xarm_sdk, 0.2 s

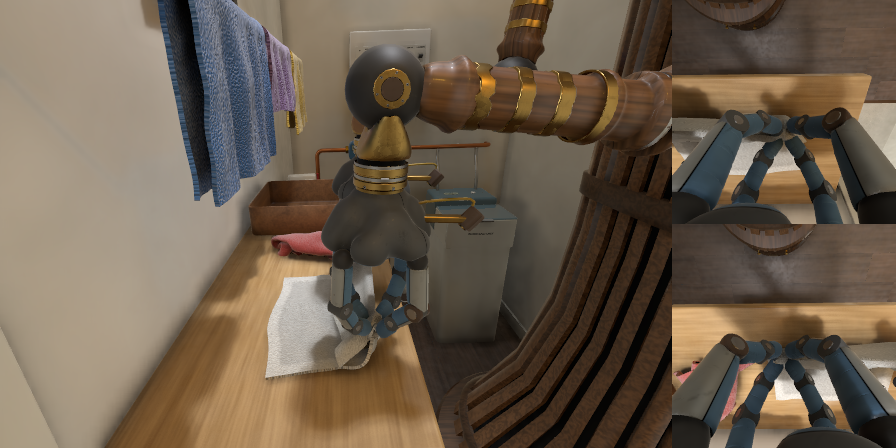R 495 73 923, 4 0 -100, 71 71 2, 13, tips 0 -17 176, 16 0 175, 0 16 175, -15 1 175. L 502 262 921, 4 0 -100, -71 71 -3, 17, tips 0 19 175, 18 0 175, -1 -17 175, -16 0 175. Base. Camera 534 632 1202, 3 -93 -36, -100 -2 -3
right.set_servo_cartesian([494.8, 72.6, 922.8, 178.6, 1.8, 134.9])
right.set_gripper_position(58)
right.move_thumb(0.0, -17.2, 176.4)
right.move_index(15.9, -0.4, 175.3)
right.move_middle(-0.4, 15.7, 175.3)
right.move_ring(-15.2, 0.6, 175.3)
left.set_servo_cartesian([501.5, 262.3, 920.7, -178.3, 1.7, -134.9])
left.set_gripper_position(72)
left.move_thumb(0.0, 19.1, 175.5)
left.move_index(17.6, 0.4, 175.3)
left.move_middle(-1.2, -17.1, 175.3)
left.move_ring(-16.0, -0.4, 174.7)
base.move(0.0, 0.0, 0.0)

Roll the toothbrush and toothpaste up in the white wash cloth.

right.set_servo_cartesian([502.8, 71.1, 932.9, 179.0, 0.9, 134.9])
right.set_gripper_position(0)
right.move_thumb(0.0, -13.2, 175.3)
right.move_index(11.2, -0.4, 172.9)
right.move_middle(-0.3, 11.3, 173.1)
right.move_ring(-11.7, -0.2, 173.6)
left.set_servo_cartesian([508.9, 263.6, 931.5, -178.9, 1.2, -134.9])
left.set_gripper_position(7)
left.move_thumb(0.0, 17.5, 174.6)
left.move_index(12.8, -0.3, 173.4)
left.move_middle(0.0, -13.3, 173.6)
left.move_ring(-13.5, 0.1, 173.6)
base.move(-0.1, -0.3, 0.0)
